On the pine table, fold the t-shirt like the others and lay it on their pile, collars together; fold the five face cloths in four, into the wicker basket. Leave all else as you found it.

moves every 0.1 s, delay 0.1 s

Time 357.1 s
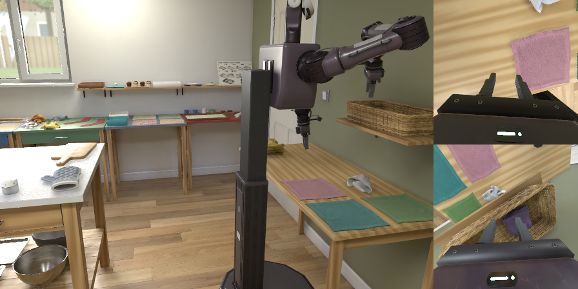C515 R679544626515593534517464592042e661482529 L628626684515599493490494401042e582524747

R473513499497513505500e500488512 L497504494497482503500
R475517499498513505500e501491513 L497505492496482503500
R477521499498513505500 L498506492496482502500
R478524500498513504500 L498507492497482502500
R479525500497513504500 L497507491497482503500
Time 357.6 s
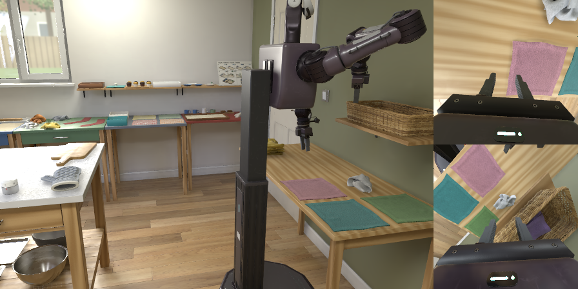C515 R665553626514596525543471586042e662477536 L627629681513599491525488404042e585526747

R481526499497514505500 L497507490497482503500
R483527498498514505500 L497508491497482502500
R485527496498513504500 L498507491497482502500
R486527496499512504500 L497507491497482503500
R488528496500511504500e507513511 L497507492497482503500
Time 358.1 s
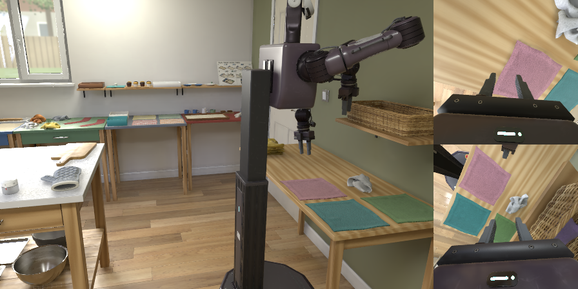C515 R656567626511598517565479573042e668482546 L626634677512599489557485419042e588531745

R490530496500511503500 L497507492498482503500
R491532496500511503500 L498506493498482503500
R492535497501510503500 L498507493498482503500e509506496
R493536497501510503500 L498508493498482503500
R493538496501511503500e508532503 L498508492498482503500
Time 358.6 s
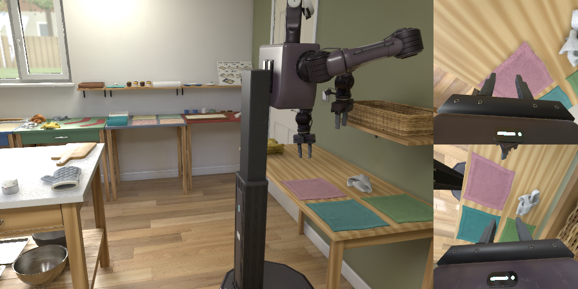C515 R651585625508598516580484557042e672491551 L625638673509599488582486444042e591535743

R492539495501511504500 L497507492498482504500
R491540495501511504500 L497508492499482504500
R491539496501511503500 L497508492499482503500
R491539496500510503500 L497508492498483503500
R489540495500508503500e499527505 L497509492498485503500
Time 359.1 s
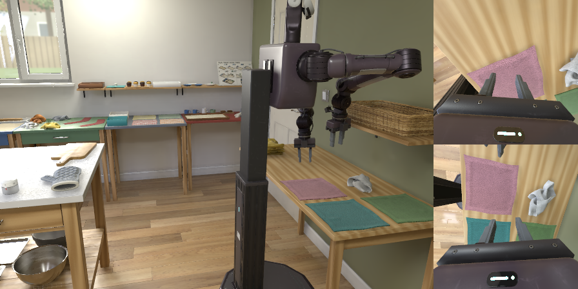C515 R647607623505599515592490539042e675509553 L624642669507599488597490476042e593539741

R488540495500506502500 L497510493499487503500
R487540494500504502500 L498509492499489502500
R486542493500504503500 L498509492499489502500
R485543492500504503500 L498510492500489502500
R484543492500504503500e493528502 L497510491500490502500
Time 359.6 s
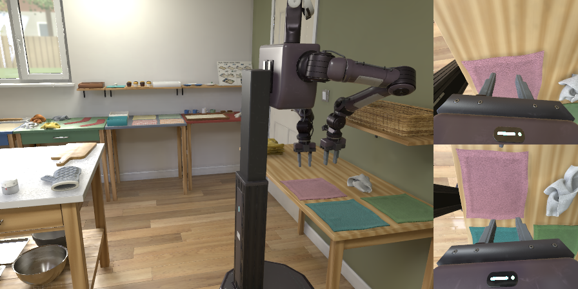C515 R641630621501599514596495528042e674525555 L623648665505599487600495501042e595545738

R484541493500504502500e490531498 L497510492499490502500
R485537494500503502500e487533492 L498510493499491502500
R488529494500502502500 L498508495500493502500
R492520495500502501500 L499504496500495501500
R496510497 L499502498
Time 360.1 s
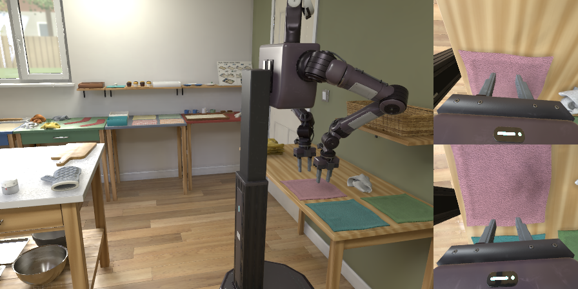C515 R633652618497599513598500522042e669542554 L622653662503599487598499519042e596549735

R498502499
hold
hold
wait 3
L500499500
hold
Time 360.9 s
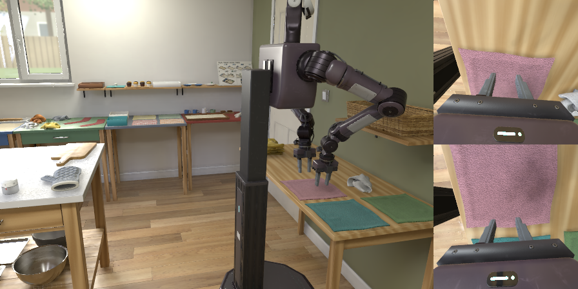C515 R632654617497599513598500521042e668543554 L622654661503599487598500521042e596550734

hold
hold
R500505499 L499505499
R500511499e495510496 L499511499
R499515499e492515493 L499515499
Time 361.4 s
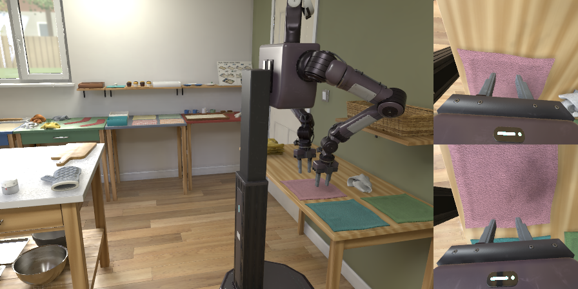C515 R632656617497599513598500521042e668544554 L622656661503599487598500521042e596550734

R500518499 L500518499
R501519499 L500520499
R500519499501500500500 L500519499
R500516499 L500516500
R500512499e494508500 L499512499e505504495
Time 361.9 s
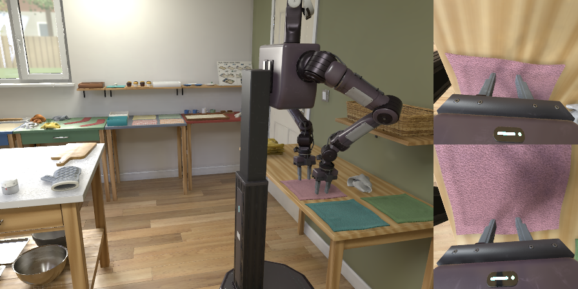C515 R632666617497599514598500521042e664550553 L623666661503599487598500521042e597555731

R500507500e496506499 L499506499
R499502499e498502499
hold
hold
R499502499500500500490 L500501499500500500490
hold
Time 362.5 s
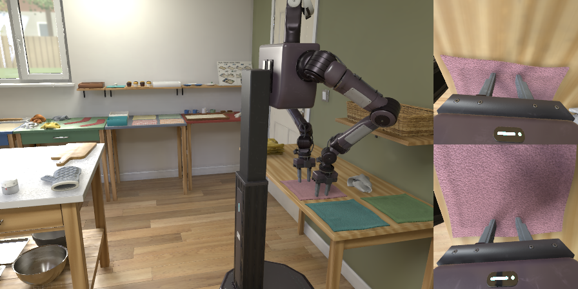C515 R633668617497599514598500521042e663553553 L623668661503599487598500521042e598555730

hold
hold
R499502499500500500497
L499501500500500500497
hold
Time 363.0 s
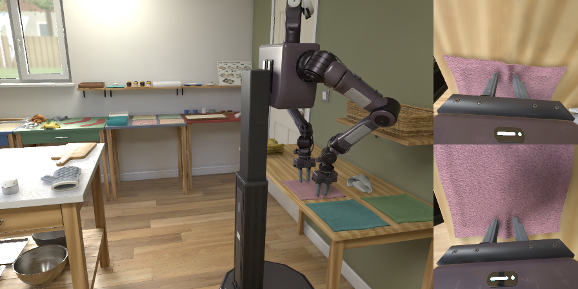C515 R633668617497599514598500521031e663553553 L623668661503599487598500521030e598555730

hold
hold
hold
R499502498500500500490 L499501500500500500490
hold
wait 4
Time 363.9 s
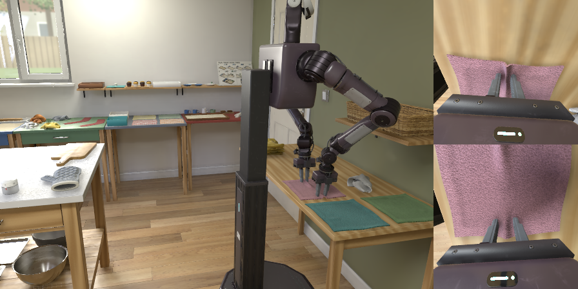C515 R633668617497599514598500521031e663553553 L623668661503599486598500521020e598555730

hold
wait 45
R500502499500500500490 L499501500500500500490
R500502499500500500490 L499501500500500500490
R500502498499500500490 L499501500500500500490
hold
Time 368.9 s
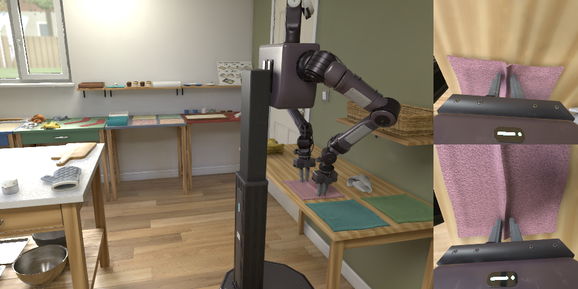C515 R633668617497599514598500521012e663553553 L623668661503599486598500521020e598555730

hold
hold
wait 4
L499501500501500500503
hold
hold
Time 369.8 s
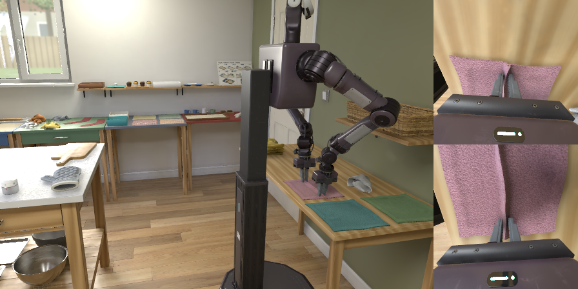C515 R633668617497599514598500521012e663553553 L623668661503599487598500520011e598555730

R499502498500500500494 L499501500500500500495
R499502498500500500494 L499501500500500500493
R499502498500500500494 L499501500500500500493
L499501500500500500493
hold
hold
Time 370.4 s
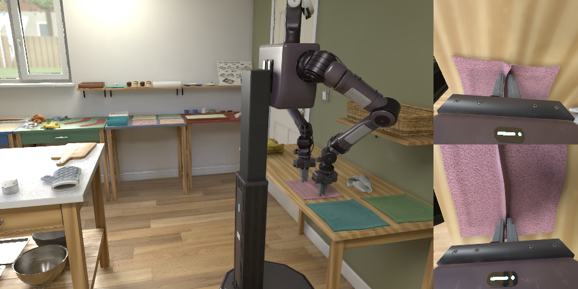C515 R633668617497599514598500521005e663553553 L623668661503599487598500520005e598555730

hold
R500502499500500500490
hold
hold
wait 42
R500497498500500499500 L499497500
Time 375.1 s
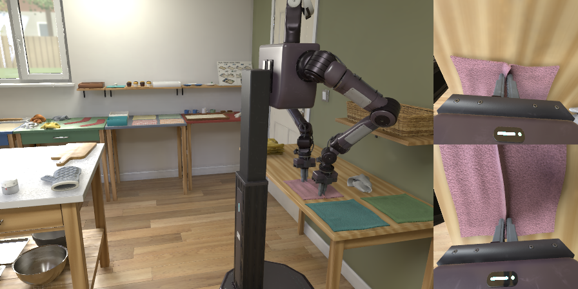C515 R633668617497599514598500521004e663553553 L623668661503599486598500520005e598555730

R500492498 L499491500500499499500
R500485499500501498500 L500484500501499498500
R500478500500501498500 L500478500501500498500
R500474499500500498500 L500475500501500497500
R501474499501500497500e507487495 L501474500
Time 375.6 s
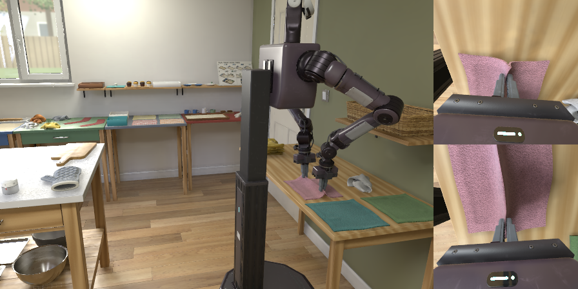C515 R633660617500599514598497520004e664550551 L623660661506599487598497521005e597553732

R501475500501501497500 L501474500501500498500
R502475499500500497500 L503475501501500497500
R504474500500500497500 L504475501501499496500
R506474501501501496500 L506474501501499496500
R510474501501501495500 L511473502501499496500e503488505
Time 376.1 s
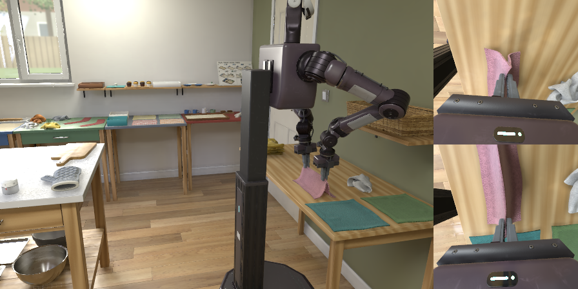C515 R635646617505599516598492520004e667544547 L625646661511599489597491522005e594547737

R515475502501501495500 L515475502501499495500
R518480503501501495500 L517480503501500495500
R519486503501500495500 L519486504501500495500
R521493504501501494500e504492502 L521493504502499495500
R523498504501501494500e504492503 L522498504502499495500
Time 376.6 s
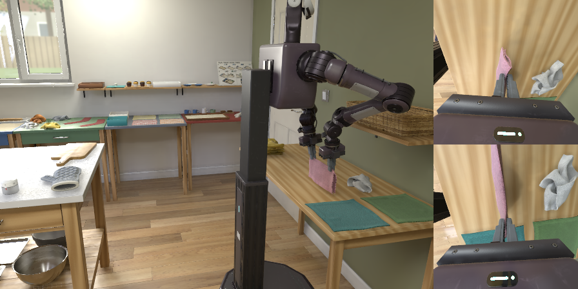C515 R644635619514597518597483518004e669538545 L635635663520597490596482523005e595542739

R523501504501501494500 L523501505501499494500
R523501505501501495500 L523501505501499494500
R518501504501500496500 L518501504501499496500
R513501502501500497500 L513501502501500497500
R506500500 L506500501
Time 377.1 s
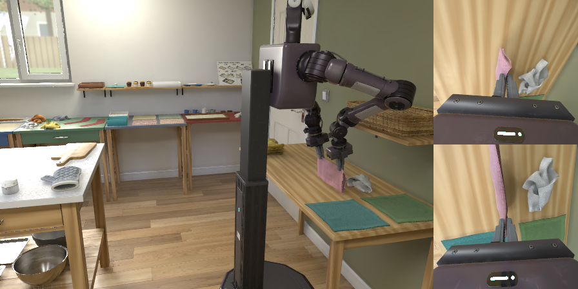C515 R656636622523596519595474517004e670535546 L646636666529595493593474524005e597543738

hold
R499499499500500499500
hold
hold
hold
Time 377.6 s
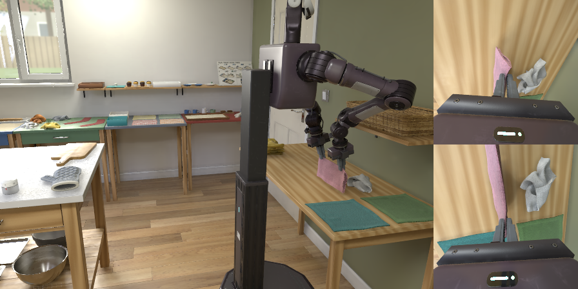C515 R657636622524595519595473517004e670535546 L647636666530595493593473523005e597543738

hold
L499500500
hold
hold
hold
